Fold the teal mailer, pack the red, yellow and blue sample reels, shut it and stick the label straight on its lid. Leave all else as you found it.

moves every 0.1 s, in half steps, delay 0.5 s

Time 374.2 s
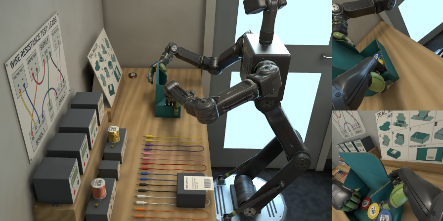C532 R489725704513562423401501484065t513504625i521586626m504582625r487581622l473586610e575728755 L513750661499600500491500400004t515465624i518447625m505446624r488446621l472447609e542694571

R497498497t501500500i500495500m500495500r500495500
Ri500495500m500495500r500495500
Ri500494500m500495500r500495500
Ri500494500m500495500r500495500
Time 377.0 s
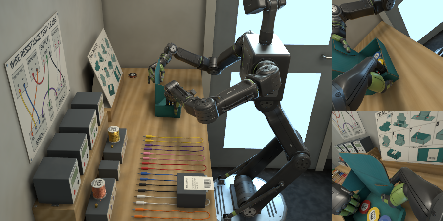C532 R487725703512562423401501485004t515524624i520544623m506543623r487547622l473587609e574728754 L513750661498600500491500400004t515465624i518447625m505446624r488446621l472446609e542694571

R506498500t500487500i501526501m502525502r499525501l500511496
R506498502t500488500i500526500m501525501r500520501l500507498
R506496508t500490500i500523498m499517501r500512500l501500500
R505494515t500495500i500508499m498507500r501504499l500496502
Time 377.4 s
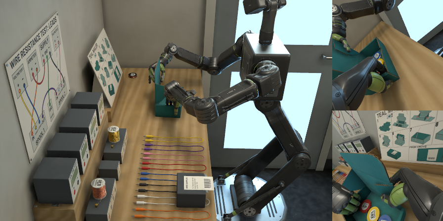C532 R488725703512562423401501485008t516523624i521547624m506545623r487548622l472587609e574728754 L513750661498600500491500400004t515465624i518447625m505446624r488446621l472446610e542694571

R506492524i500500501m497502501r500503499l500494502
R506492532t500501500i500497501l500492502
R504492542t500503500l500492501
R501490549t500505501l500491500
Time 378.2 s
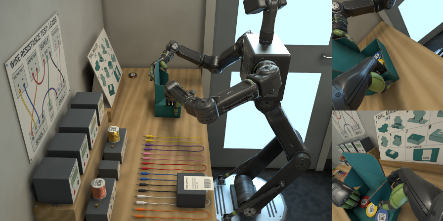C532 R490724710512562423401501485052t515506624i521573625m504572626r487572622l472587609e576727757 L513750661499600500491500400004t515465624i518447625m505446624r488446621l472446610e542694571

R516476538509502510500
R517466506517504519500
R518458492522504523500
R518458492524504523500t500501500
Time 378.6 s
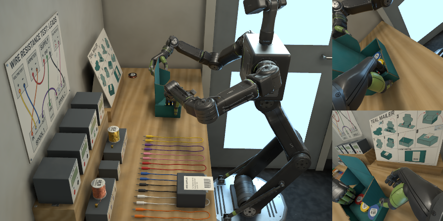C532 R490721723513562423401501485044t515513624i521572625m504572626r487572622l472577609e577723762 L513750661499600500491500400004t515465624i518447625m505446624r488446621l472446610e542694571

R515460493524504523500
R515462493522504523500
R517460493521504524500
R515460493521506524500
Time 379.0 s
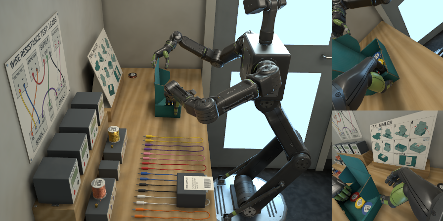C532 R493716730505569428401492486037t515520624i521572625m504572626r487572622l472575609e581721766 L513750661499600500491500400004t515465624i518447625m505446624r488446621l472446610e542694571

R515462493522506523500
R515460488522504521500
R508460465524508515500e480490501
R499462438524512511500
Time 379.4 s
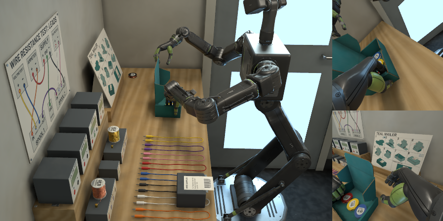C532 R496708730489580441404477487036t515521624i521572625m504572626r487572622l472575609e585719770 L513750661499600500491500400004t515465624i518447625m505446624r488446621l472446610e542694571

R494460428524514509500
R493460430523516506500
R494460428523516506500
R493460430525516507500
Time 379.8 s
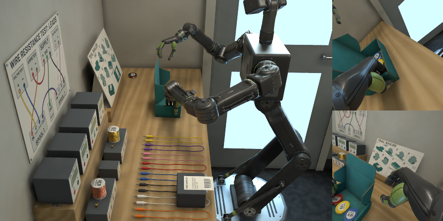C532 R499700728473586456408464486036t515521624i521572625m504572626r487572622l472575609e588718773 L513750661499600500491500400004t515465624i518447625m505446624r488446621l472446610e542694571

R493460430525516507500
R496462433523514508500
R498476457515508505500
hold
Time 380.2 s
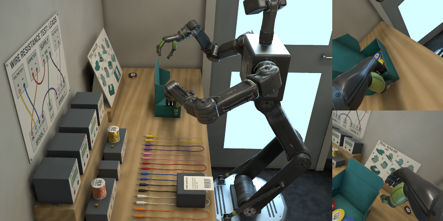C532 R498692714463590476409460490036t515521624i521572625m504572626r487572622l472575609e575713769 L513750661499600500491500400004t515465624i518447625m505446624r488446621l472446610e542694571

R500498500
hold
hold
Re506482519
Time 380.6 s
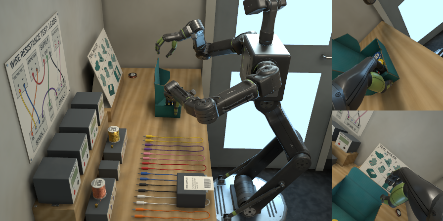C532 R496684700457590496410456493036t515521624i521572625m504572626r487572622l472575609e557705758 L513750661499600501491500400004t515465624i518447625m505446624r488446621l472446610e542694571

Re511460536
Re512450543
Re514448539
Re513454534
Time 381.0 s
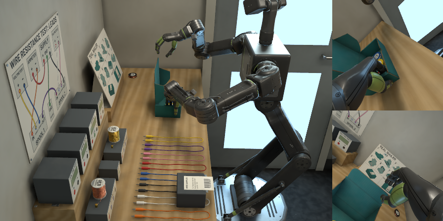C532 R496683700457590497410457493036t515521624i521572625m504572626r487572622l472575609e555703756 L513750661499600500491500400004t515465624i518447625m505446624r488446621l472446610e542694571

hold
hold
R501498498
hold
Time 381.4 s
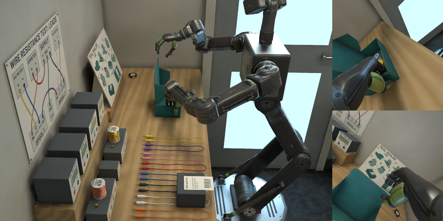C532 R496683700457590497410456493036t515521624i521572625m504572626r487572622l472575609e556697762 L513750661499600501491500400004t515465624i518447625m505446624r488446621l472446610e542694571

hold
R484502479
R468504459500502500500
R461504450
R464508453
R478530471500500494500
